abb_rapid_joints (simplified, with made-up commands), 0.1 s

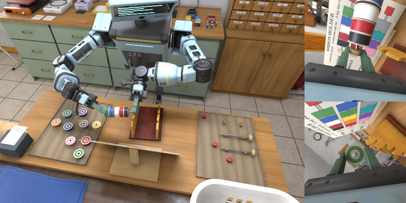R joints 94 40 -62 87 -59 42 69, 625 -77 206, 27 92 -29, -56 -9 -82, 49. L joints 121 26 -98 117 -157 86 12, 599 64 207, 92 -2 -40, -40 -8 -91, 30. Torso joints 387. Base. Camera 1209 262 955, -67 -12 -73, -17 98 0
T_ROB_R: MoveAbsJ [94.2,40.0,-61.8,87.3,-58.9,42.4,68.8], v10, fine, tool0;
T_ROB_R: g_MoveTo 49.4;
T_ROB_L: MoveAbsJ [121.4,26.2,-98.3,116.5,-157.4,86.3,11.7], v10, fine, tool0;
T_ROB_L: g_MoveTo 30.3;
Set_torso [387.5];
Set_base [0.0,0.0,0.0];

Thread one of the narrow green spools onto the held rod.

T_ROB_R: MoveAbsJ [94.1,40.1,-61.9,87.6,-58.9,42.3,68.9], v20, fine, tool0;
T_ROB_R: g_MoveTo 62.4;
T_ROB_L: MoveAbsJ [121.3,26.3,-98.2,116.6,-157.5,86.3,11.8], v10, fine, tool0;
T_ROB_L: g_MoveTo 0.3;
Set_base [0.0,-0.1,0.0];
